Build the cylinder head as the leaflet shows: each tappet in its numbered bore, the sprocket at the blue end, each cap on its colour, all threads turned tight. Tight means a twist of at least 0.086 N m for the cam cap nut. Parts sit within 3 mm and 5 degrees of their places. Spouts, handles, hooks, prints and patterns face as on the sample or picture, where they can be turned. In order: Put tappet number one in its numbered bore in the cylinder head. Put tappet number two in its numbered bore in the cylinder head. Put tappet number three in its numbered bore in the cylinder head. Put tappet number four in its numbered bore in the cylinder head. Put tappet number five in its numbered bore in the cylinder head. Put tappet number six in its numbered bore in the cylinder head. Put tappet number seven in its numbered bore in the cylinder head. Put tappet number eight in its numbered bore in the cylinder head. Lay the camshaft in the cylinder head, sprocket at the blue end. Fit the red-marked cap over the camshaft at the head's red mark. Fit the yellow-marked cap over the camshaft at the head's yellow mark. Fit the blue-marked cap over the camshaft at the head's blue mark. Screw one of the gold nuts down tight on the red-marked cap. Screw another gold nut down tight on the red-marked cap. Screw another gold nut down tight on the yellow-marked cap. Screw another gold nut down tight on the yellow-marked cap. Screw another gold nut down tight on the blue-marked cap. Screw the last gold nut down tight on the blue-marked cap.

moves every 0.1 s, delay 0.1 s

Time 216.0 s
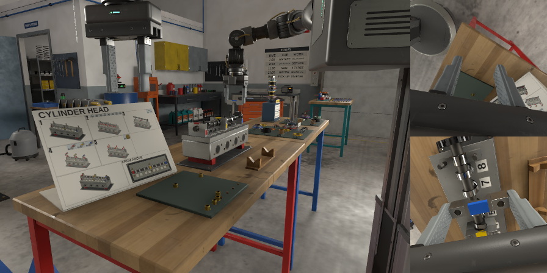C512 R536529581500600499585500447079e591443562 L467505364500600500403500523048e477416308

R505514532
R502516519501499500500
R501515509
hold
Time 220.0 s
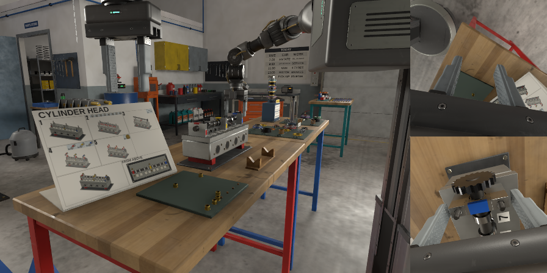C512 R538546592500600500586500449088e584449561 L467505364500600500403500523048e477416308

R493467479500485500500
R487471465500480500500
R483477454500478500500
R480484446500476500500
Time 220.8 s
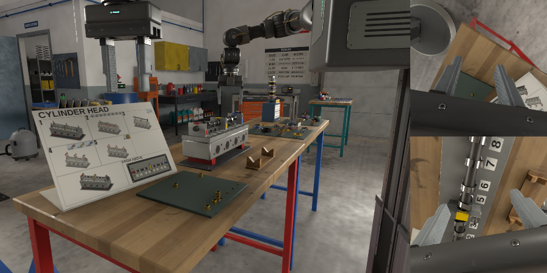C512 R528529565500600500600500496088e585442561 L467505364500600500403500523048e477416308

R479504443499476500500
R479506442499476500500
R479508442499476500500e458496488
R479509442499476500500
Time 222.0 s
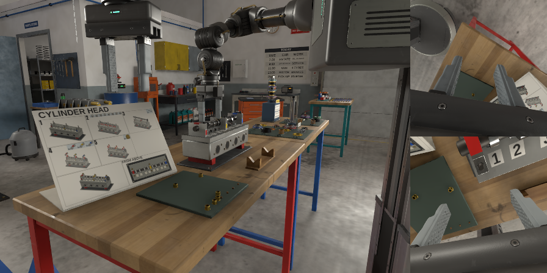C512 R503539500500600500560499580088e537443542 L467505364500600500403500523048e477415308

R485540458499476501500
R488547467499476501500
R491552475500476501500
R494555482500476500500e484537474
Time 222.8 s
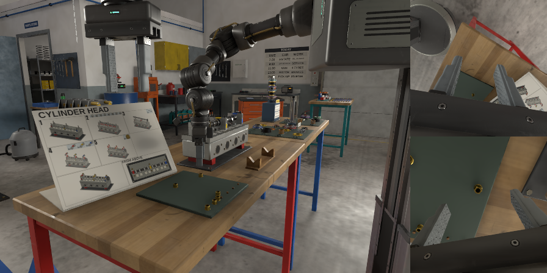C512 R495574478501600500503500600088e518467520 L467505364500600500403500523048e477416308

R500507501
hold
hold
hold
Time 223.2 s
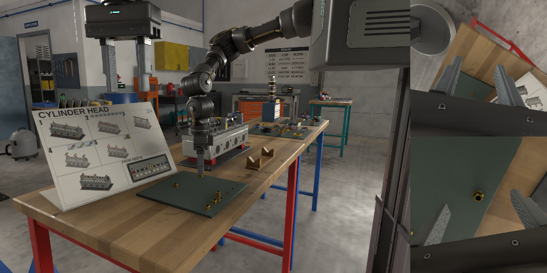C512 R495579478500600500496500600088e519470519 L467505364500600500403500523048e477416308

R500506499500500500460
R500512499500500500460
R501514499500500500460
R500510501
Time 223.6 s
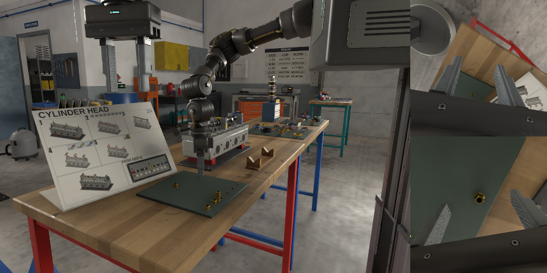C512 R495582478500600500496500600080e519472518 L467505364500600500403500523048e477416308

R501508500500500500460
R500505500500500500471
R500503500
hold
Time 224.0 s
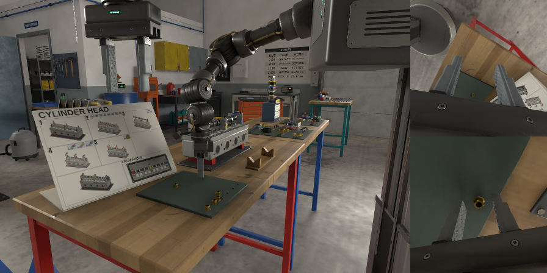C512 R495585478500600500496500600032e519474517 L467505364500600500403500523048e477416308

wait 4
R500499500500500500470
hold
hold
hold
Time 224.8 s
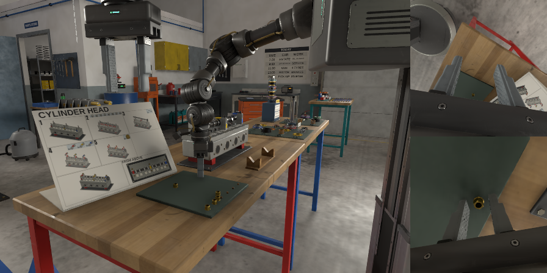C512 R495585478500600500496500600026e519474517 L467505364500600500403500523048e477416308

hold
hold
R500494500500498500500
R500483500500495500500
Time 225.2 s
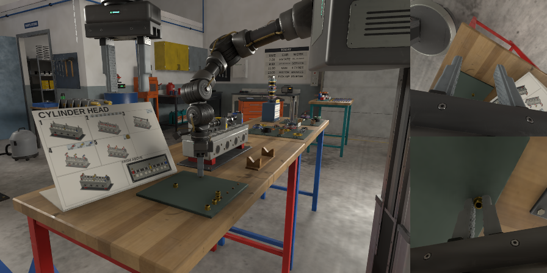C512 R495585478500600500496500600012e519474517 L467505364500600500403500523048e477416308

R500469501500489500500
R501456503500483500500
R501448506500478500500
R501444510500476500500e502451513
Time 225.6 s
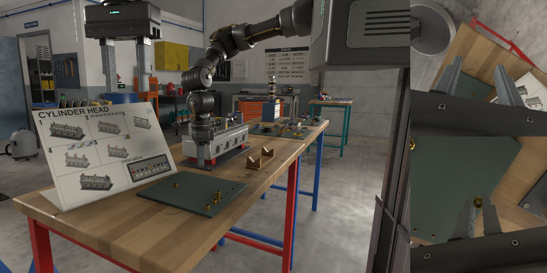C512 R495572479499600500479500598012e518466520 L467505364500600500403500523048e477416308

R502445516500475499500
R502447521500475499500
R502450527500475499500
R502454533500475500500
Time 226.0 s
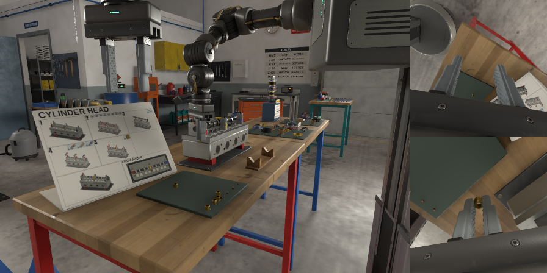C512 R495551485500600500448500586012e521448526 L467505364500600500403500523048e477416308

R503459539500475500500
R504465545500475500500
R504473546500477500500
R504483541500481500500e528494522
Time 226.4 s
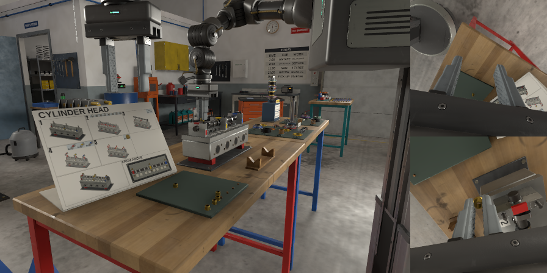C512 R497536500500600500423500564012e532435536 L467505364500600500403500523048e477416308

R502492531500486500500e520501516
R501500519501491500500
R500506511501494500500
R500510505501494500500
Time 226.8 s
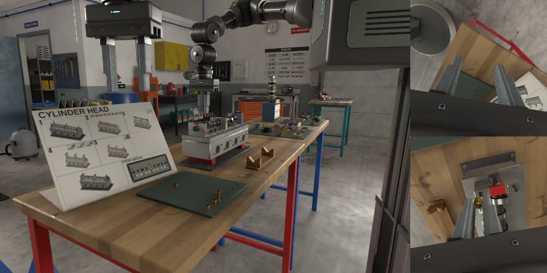C512 R498533511500600500413500550012e540433543 L467505364500600500403500523048e477416308

R500510503500495500500
hold
hold
hold
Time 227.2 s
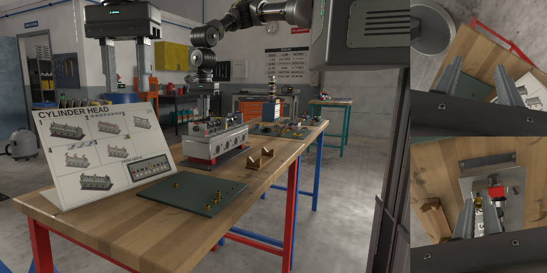C512 R498536512500600500411500545012e540435543 L467505364500600500403500523048e477416308

hold
hold
hold
R500500499
hold
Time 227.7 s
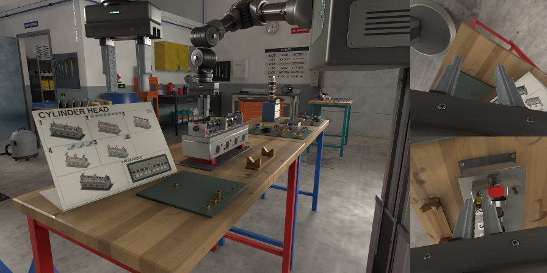C512 R498536512500600500411500546012e540435543 L467505364500600500403500523048e477416308

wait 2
R500501500
R500502500
R500504500
R500505500
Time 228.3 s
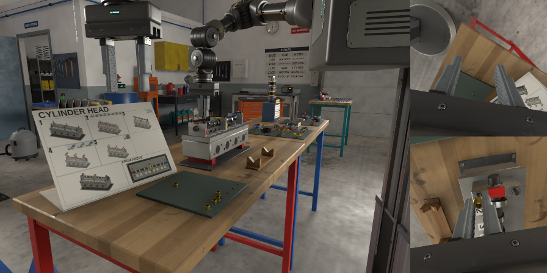C512 R498537512500600500411500546012e540435543 L467505364500600500403500523048e477416308

R500506500
R500506500
R500506500
R500506500
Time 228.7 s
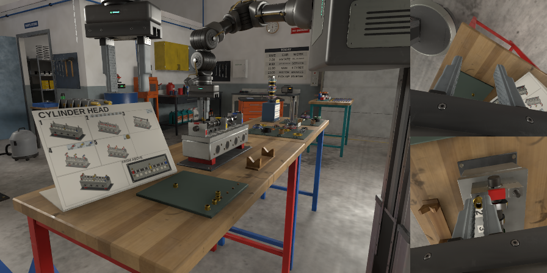C512 R498539512500600500411500546012e539437543 L467505364500600500403500523048e477416308

R500506500
hold
R500500500
hold
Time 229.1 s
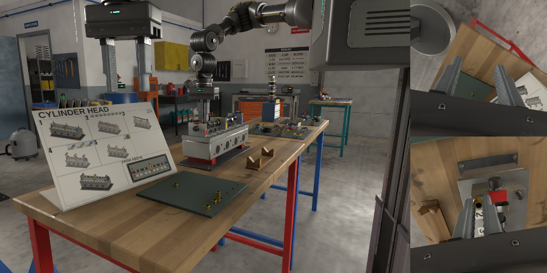C512 R498540512500600500411500545012e539438543 L467505364500600500403500523048e477416308

hold
hold
hold
hold
R500500500500523500500
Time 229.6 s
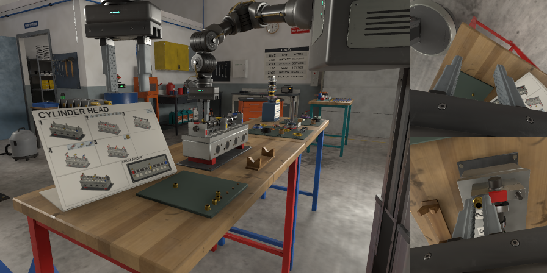C512 R498540512500600500411500545012e539438543 L467505364500600500403500523048e477416308

R500500500500545500500
R500500500500560500500
R500500500500562500500
R500500500500563500500e501506501
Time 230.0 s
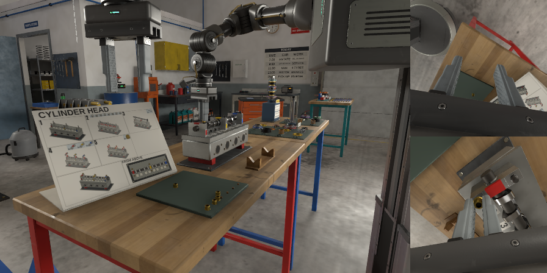C512 R498540512500600500449500586012e540440544 L467505364500600500403500523048e477416308

R500500500500563500500
R500500500500562500500
R500500499499562500500
R500500499499562500500e503506503
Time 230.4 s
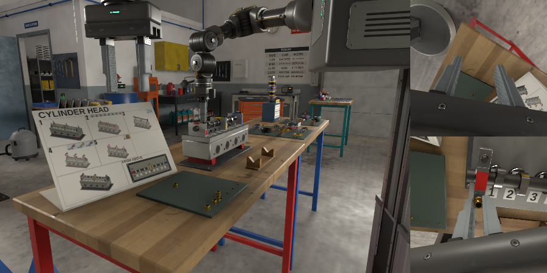C512 R498541512500600500529500596012e541443544 L467505364500600500403500523048e477416308

R500500499500562500500
R500500499500562500500
R500500499500562500500
R500500499500562500500e502507502
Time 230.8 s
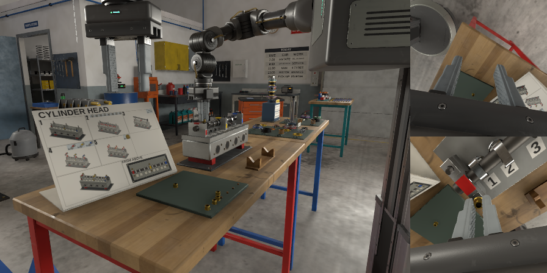C512 R498541513500600500590500544012e541446545 L467505364500600500403500523048e477416308

R500500499500562500500
R500500499500563500500e500502501
R500500498500563500500e499497500
R499500499499562500500
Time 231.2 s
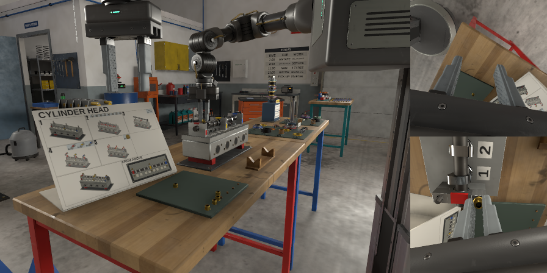C512 R498541513500600500593500464012e542448546 L467505364500600500403500523048e477416308

R499500499499562500500e501501501
R499500499500562500500
R499500499500562500500e498496499 Le500499500
R499500499500562500500
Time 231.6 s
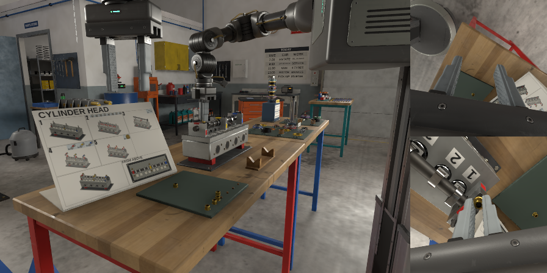C512 R498541512500600500537500407012e542448546 L467505364500600500403500523048e477415308

R499500499500558500500e500500500
R499500499500540500500
R499500500500519501500
hold
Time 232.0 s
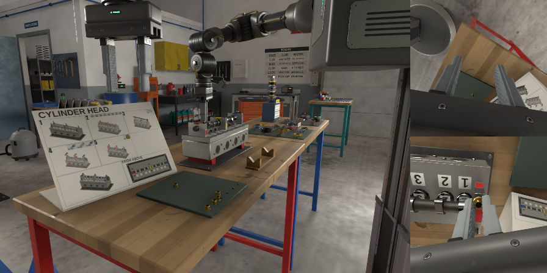C512 R498541512501600500474500403012e542448546 L467505364500600500403500523048e477416308

hold
hold
R499500500500499500510
hold
hold
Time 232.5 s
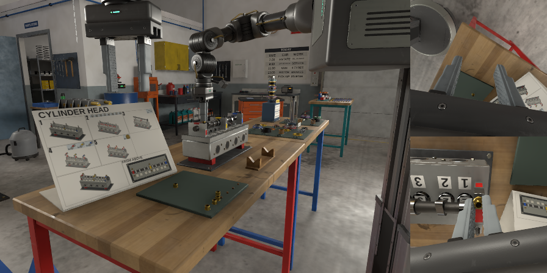C512 R498541512500600500472500404012e542448546 L467505364500600500403500523048e477415308

R499500500
R500500500500487500500
R500500500500464500500
R501500500500444500500e499491500
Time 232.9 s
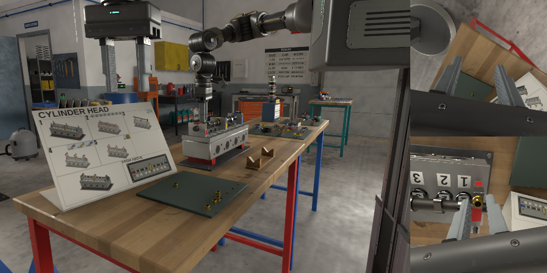C512 R498541512500600500482500402022e542448546 L467505364500600500403500523048e477415308

R500500500500435500500
R500499499500434500500
R500500499500434500500
R500500500500433500500e497492497
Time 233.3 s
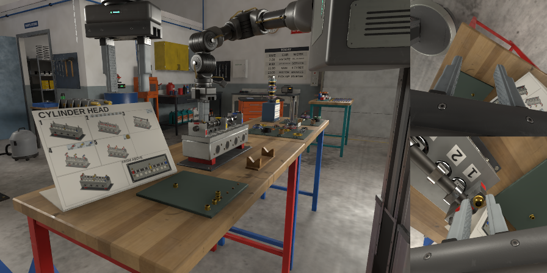C512 R498541512500600500561500421022e541446545 L467505364500600500403500523048e477415308

R500500500500433500500
R500499500500434500500
R501500500500434500500e498492498
R501500500500433500500
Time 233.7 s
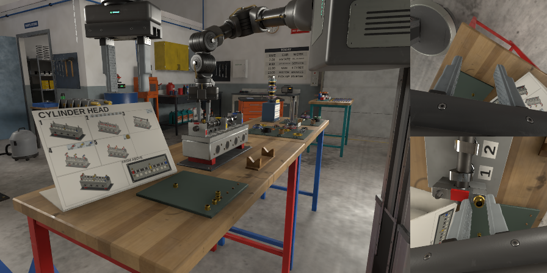C512 R498541512500600500600500495022e540443544 L467505364500600500403500523048e477415308

R500500500500433500500
R500500500500434500500e497492497
R500500500500434500500
R500499500500434500500e499497499
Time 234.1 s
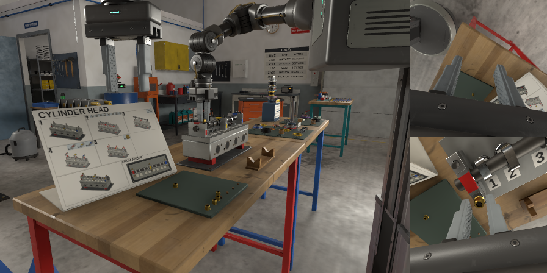C512 R498541512500600500567500574022e539440543 L467505364500600500403500523048e477415308

R500499500500434500500
R500500500500434500500
R500500500500433500500e501500501
R500500500499434500500
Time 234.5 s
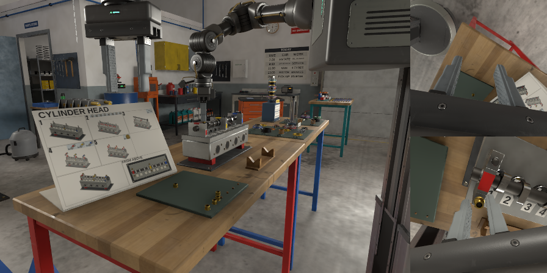C512 R498541512500600500487500599022e539438543 L467505364500600500403500523048e477415308

R500500500499434500500
R501500501500434500500e501500501
R500500500500434501500
R500500500500433501500
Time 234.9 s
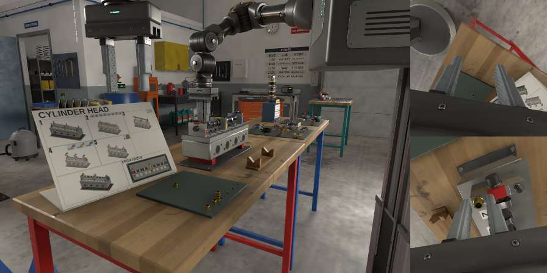C512 R498541512500600500416500554022e539438543 L467505364500600500403500523048e477415308

R500500500500434500500
R500499500500447500500
R500499500500470500500
R500500499500489500500
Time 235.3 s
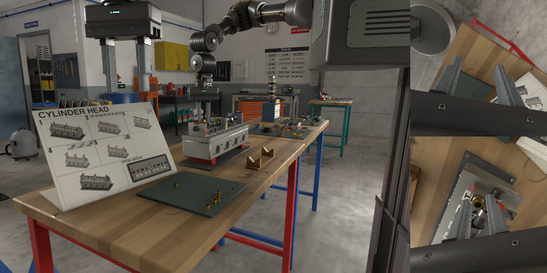C512 R498541512500600500402500479022e539437542 L467505364500600500403500523048e477415308

hold
hold
R500500501500501500500
hold
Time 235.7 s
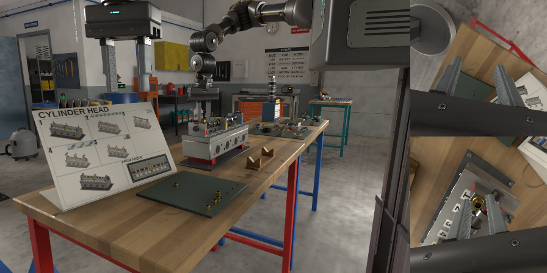C512 R498541512500600500403500475022e538437542 L467505364500600500403500523048e477415308

R500500500500500500478
R501500499500500500500
hold
hold
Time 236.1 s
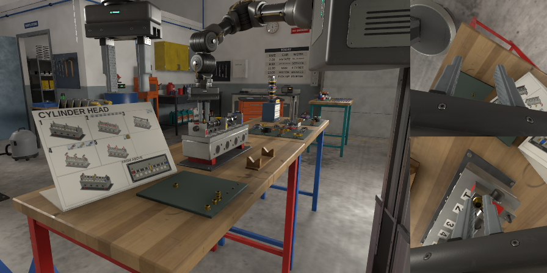C512 R498541512500600500403500476012e538437542 L467505364500600500403500523048e477415308

hold
hold
R499499500500513500500
R499499500500536500500
R499500500500556500500
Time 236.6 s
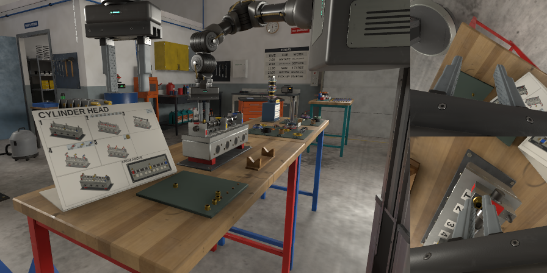C512 R498541512500600500402500480012e539437542 L467505364500600500403500523048e477415308

R500500500500565500500
R500500500500567500500
R500500500500568500500e503506503
R500500500500567500500
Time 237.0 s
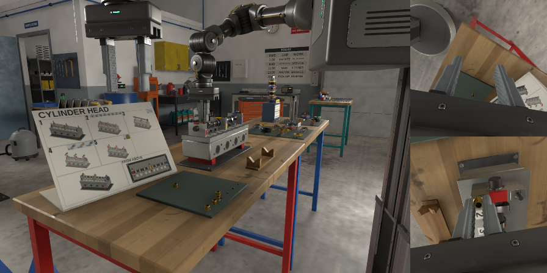C512 R498541512500600500416500555012e540441544 L467505364500600500403500523048e477415308

R500500500500567500500
R500500499500567500500
R500500499500567500500
R500500499500567500500e502506502
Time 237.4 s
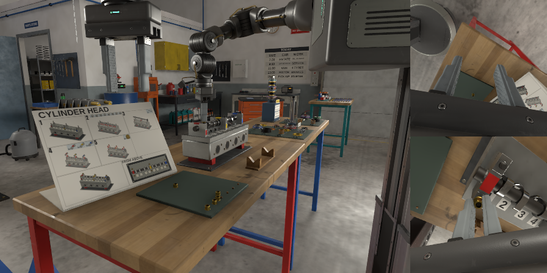C512 R498541512500600500489500599012e541444545 L467505364500600500403500523048e477415308

R500500499500567500500
R500500499500567500500
R500500499500567500500
R500500499500566500500e501506501
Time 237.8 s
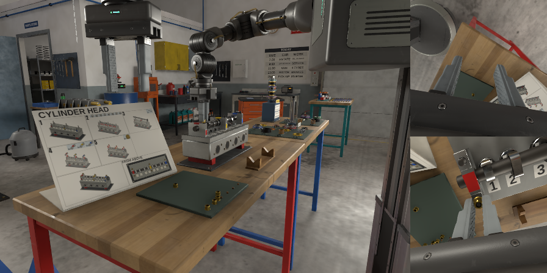C512 R498541512500600500570500571012e542447546 L467505364500600500403500523048e477415308

R500500499500566500500e500501500
R500500499500567500500e498496499 Le500501500
R500500499500567500500
R499500499499566500500
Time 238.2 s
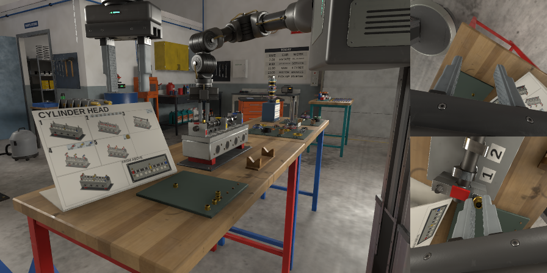C512 R498541512500600500600500491012e542448546 L467505364500600500403500523048e477415308

R499500499499567500500e500499500 Le500500501
R499500499499567500500e499495500
R499500499500568500500
R499500499500567500500
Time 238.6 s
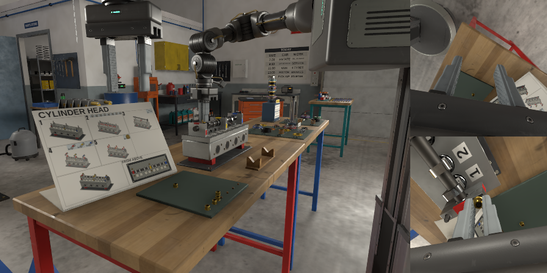C512 R498541512500600500557500418012e542447546 L467505364500600500403500523048e477415308

R499500499500567500500e502506501
R499500499499554500500
R499500499500531500500
hold
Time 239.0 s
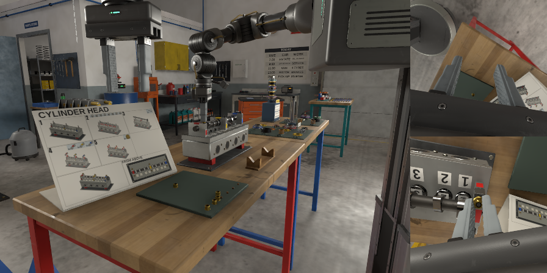C512 R498541512500600500477500403012e542449546 L467505364500600500403500523048e477416308

hold
hold
R499500500500500501510
hold
hold
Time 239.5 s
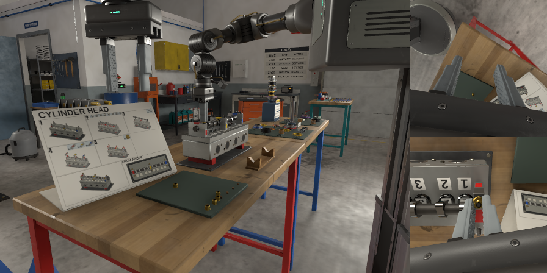C512 R498541512500600500468501405012e542450546 L467505364500600500403500523048e477416308

R500500500
R500499500500486500500
R501499500500463500500
R501500500500444500500e499493500
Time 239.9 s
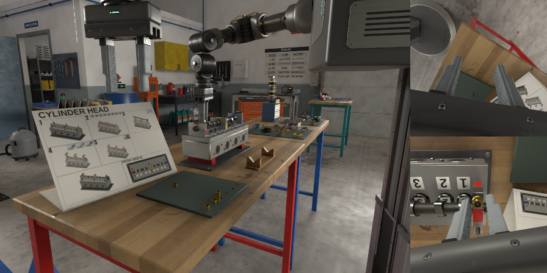C512 R497541512500600500472500404022e542450546 L467505364500600500403500523048e477416308

R501500500500436500500
R500500500500434500500
R500499500500433500500e498493498
R500500500500433500500
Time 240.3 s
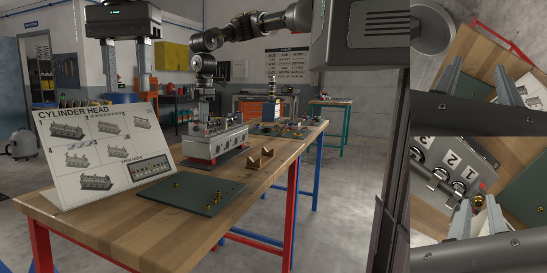C512 R498541512500600500548500412022e542447546 L467505364500600500403500523048e477416308

R500500500500434500500
R500500500500434500500e496492496
R500500500500433500500
R500499499500433500500
